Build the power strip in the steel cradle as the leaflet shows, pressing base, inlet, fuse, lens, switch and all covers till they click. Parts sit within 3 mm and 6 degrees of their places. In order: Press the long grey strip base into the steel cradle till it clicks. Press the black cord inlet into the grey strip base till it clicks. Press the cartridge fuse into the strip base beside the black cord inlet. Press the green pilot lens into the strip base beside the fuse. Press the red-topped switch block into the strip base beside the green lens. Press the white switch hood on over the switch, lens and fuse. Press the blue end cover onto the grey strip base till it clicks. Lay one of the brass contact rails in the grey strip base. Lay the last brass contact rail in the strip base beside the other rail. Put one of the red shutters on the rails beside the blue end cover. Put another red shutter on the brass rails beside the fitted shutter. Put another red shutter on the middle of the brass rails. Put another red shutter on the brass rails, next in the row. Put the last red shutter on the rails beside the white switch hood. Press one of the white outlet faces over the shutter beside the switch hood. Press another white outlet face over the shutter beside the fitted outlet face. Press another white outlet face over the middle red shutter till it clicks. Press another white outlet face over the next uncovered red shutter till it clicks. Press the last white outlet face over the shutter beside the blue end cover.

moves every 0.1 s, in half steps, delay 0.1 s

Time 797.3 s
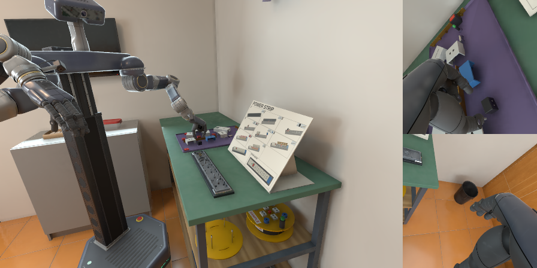C519 R406539378500600500593500464096t515488623i521606624m504606625r487607622l472604602e326533355 L492603524491598519409500458021t515479625i515428625m506457574r490460566l478462559e451527575

Lm500500501
Lr500500501l500500501
Lt499501500
L497506500
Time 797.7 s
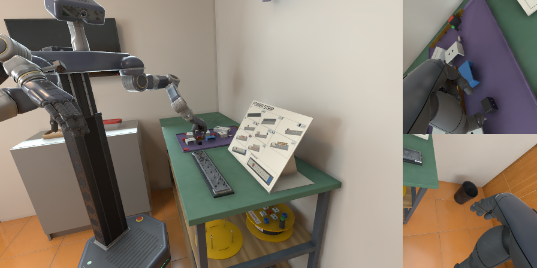C519 R406539378500600500593500464096t515488623i521606624m504606625r487607622l472604602e326533355 L492603524491598519410500457019t516477625i515429625m506457574r490460566l479461560e451527575

L497520500
L498528501
L498530501
L500526500
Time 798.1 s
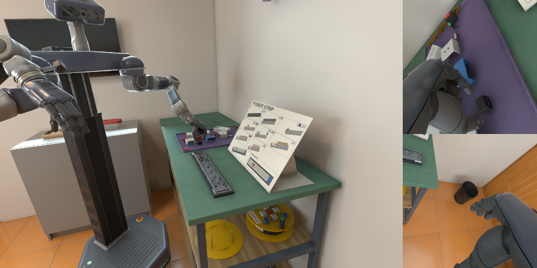C519 R406539378500600500593500464096t515488623i521606624m504606625r487607622l472604602e326533355 L492607524491598519410500457019t515477624i515429625m506457575r490460566l479461560e451529574

L498520501
L498512501
L498506501
hold
